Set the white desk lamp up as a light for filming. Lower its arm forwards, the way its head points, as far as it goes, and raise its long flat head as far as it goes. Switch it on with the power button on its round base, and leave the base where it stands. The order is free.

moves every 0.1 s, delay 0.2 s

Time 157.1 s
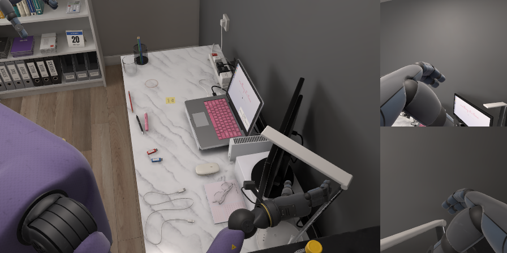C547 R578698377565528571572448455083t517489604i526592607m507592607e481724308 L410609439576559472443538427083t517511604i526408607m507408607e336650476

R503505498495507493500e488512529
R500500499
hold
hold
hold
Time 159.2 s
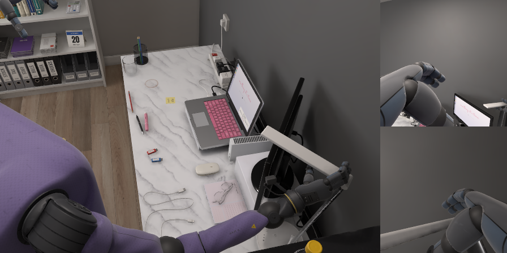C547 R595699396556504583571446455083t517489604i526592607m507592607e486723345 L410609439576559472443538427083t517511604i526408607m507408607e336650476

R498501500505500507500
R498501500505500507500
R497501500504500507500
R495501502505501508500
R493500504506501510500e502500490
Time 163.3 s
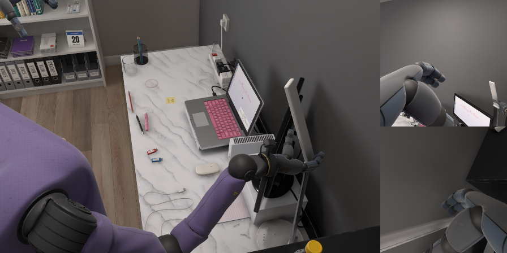C547 R576688402555504583577535447083t519489604i526590607m507590607e485725340 L410609439576559472443538427083t517511604i526408607m507408607e336650476

R467534473466492485500e485506435
R471540481464490486500e488497439
R475545489463488488500e494490447
R478547495462487489500e500484456
R478549498462486490500e505482466
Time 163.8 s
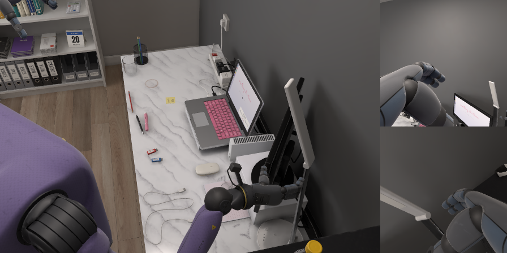C547 R560706388550539577586483453083t517489604i526592606m507592606e478726307 L410609439576559472443538427083t517511604i526408607m507408607e336650476

R474550503462487490500e506485478
R470551508463487489500e507490489
R473548511464485490500
R478544512467483492500
R486536510473484494500
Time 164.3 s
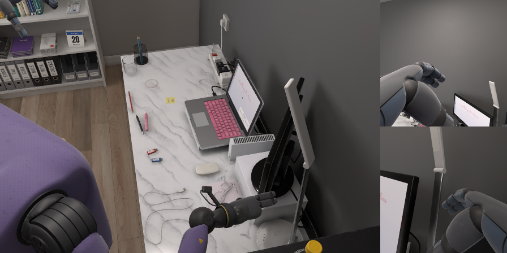C547 R546735389545576546585448503083t517489604i526592606m507592606e482719296 L410609439576559472443538427083t517511604i526408607m507408607e336650476

R492528506479486496500
R496514503488492498500
hold
hold
hold
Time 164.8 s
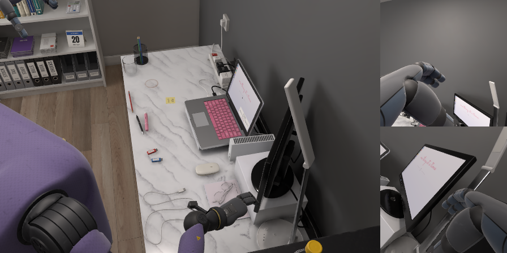C547 R542751392544587524575450542083t517489604i526592606m507592606e487715298 L410609439576559472443538427083t517511604i526408607m507408607e336650476

hold
hold
R499499500
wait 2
R499498500
hold
Rt501501500
Rt520513502i500507499m500507499
Rt544538495i500515495m500515495
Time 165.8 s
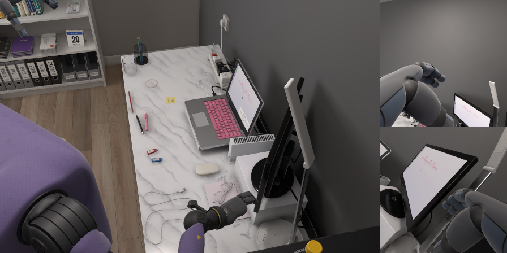C547 R542750392544587524576450542083t517489604i526592606m507592606e487715298 L410609439576559472443538427083t517511604i526408607m507408607e336650476

Rt550563480i500531484m500531484
Rt528577464i500531480m500531480
Rt495569462i500518488m500518488
Rt480543475i500508492m500508492
Rt487516492i500503496m500503496
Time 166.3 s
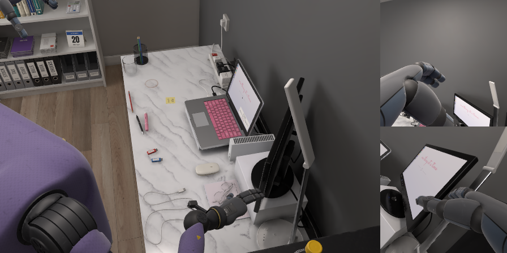C547 R542750392544587524576450542042t571568574i526625589m507625589e487715298 L410609439576559472443538427083t517511604i526408607m507408607e336650476

Rt491505499i500494506m500494506
Rt494501502i500465523m500465523
Rt492500502i500434525m500434525
Rt491499501i500426513m500426513
Rt496498501i500445499m500445499
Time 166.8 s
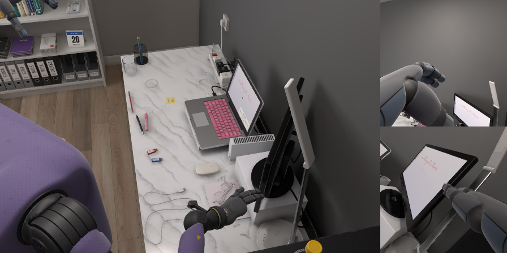C547 R542750392544587524576450542000t551586566i526597608m507597608e487715298 L410609439576559472443538427083t517511604i526408607m507408607e336650476

Rt497499500i500476496m500476496
Ri500490496m500490496
Ri500494498m500494498
R499499499t499500500i500495498m500495498
R499502499e496507502 L498502499
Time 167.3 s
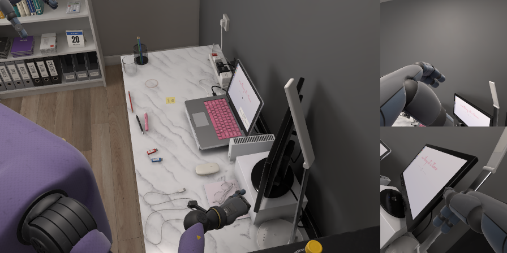C547 R542750392544587524576450542000t545585567i526543608m507543608e487715298 L410609439576559472443538427083t517511604i526408607m507408607e336650476

R499508500e489520503 L498508499e499510501
R499514500e485530504 L499515500e500516501
R500519499e483535505 L499520500e500521502
R500523499e482536506 L499524500e499524502
R499523499e485533506 L499524499e499523502
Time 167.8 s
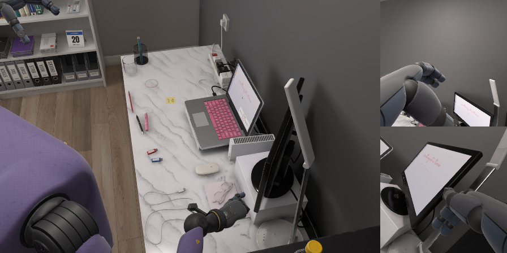C547 R542757392544587524576450542000t545585567i526541607m507541607e481727300 L410616439576559472443538427083t517511604i526408607m507408607e336656476

R499520499e489529505 L499520499e501521502
R499518499e491527505 L498518499e501519502
R499517500e493526505 L499517499e501518502
R499517500e493526505 L499518499e501519502
R499518500e493526505 L499519499e502520502
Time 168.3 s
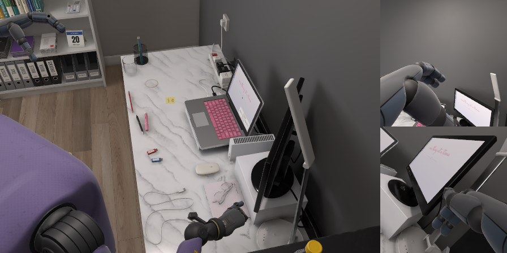C547 R541770392544587524576450542000t545585567i526541607m507541607e475743302 L410628439576559472444538427083t517511604i526408607m507408607e336668477

R500519499e493526505 L498519499e502520503
R500520499e492527506 L498520499e501520503
R499519499e492527506 L499519499e501519503
R499519499e492527506 L499520499e502519503
R499519499e491528507 L499521499e502520503
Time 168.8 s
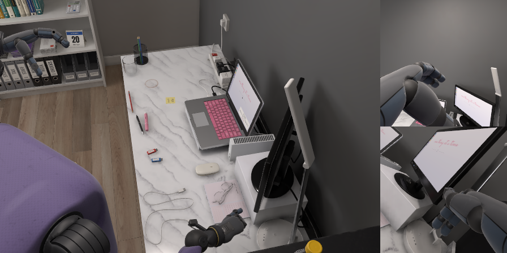C547 R542781392543587524576450542000t545585567i526541607m507541607e470758304 L410639440576559472443538427083t517511604i526408607m507408607e336678479

R499518500e490528508 L498519499e502519503
R499515500e491527508 L498515498e502516503
R500509499e492523508 L498509498e503510502
Re492514507 L498503498e501505501
hold
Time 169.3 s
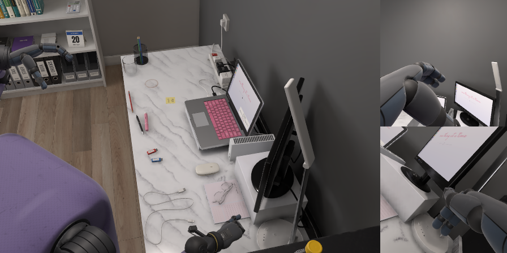C547 R541790392543587524576451543000t545585567i526541607m507541607e465772308 L410649439576559472443538427083t517511604i526408607m507408607e338687480

hold
hold
hold
R506515503501501499500
R515529506501502498500
